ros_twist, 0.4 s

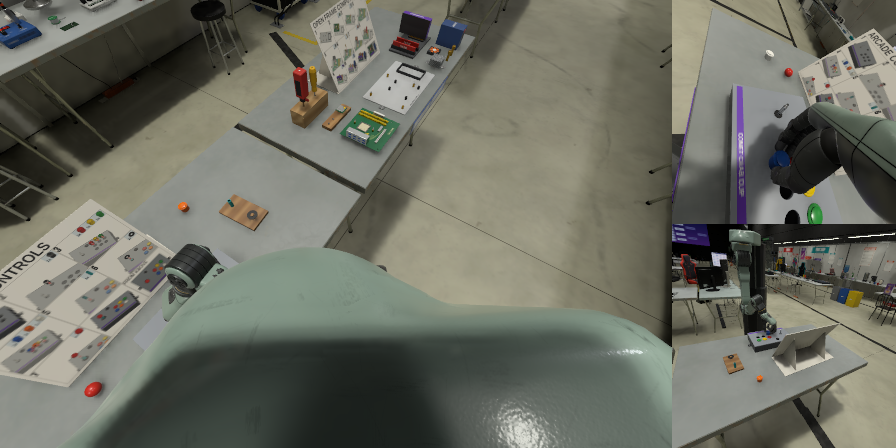R 305 295 885, 1 -15 -99, -4 99 -15, 26, tips 18 32 148, 31 76 150, 8 78 149, -13 52 68. Base. Camera 91 -18 1616, 44 -14 -89, -30 -95 0

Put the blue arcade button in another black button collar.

twist: {linear: {x: 0.000, y: -0.003, z: -0.006}, angular: {x: 0.22, y: 0.01, z: 0.00}}
gripper: {position: 0.011}
thumb: {thumb_x: 0.000, thumb_y: 0.000, thumb_z: 0.000}
index: {index_x: 0.000, index_y: 0.000, index_z: 0.000}
middle: {middle_x: 0.000, middle_y: 0.000, middle_z: 0.000}
ring: {ring_x: 0.000, ring_y: 0.000, ring_z: 0.000}
cmd_vel: {linear: {x: 0.000, y: 0.000}, angular: {z: 0.000}}
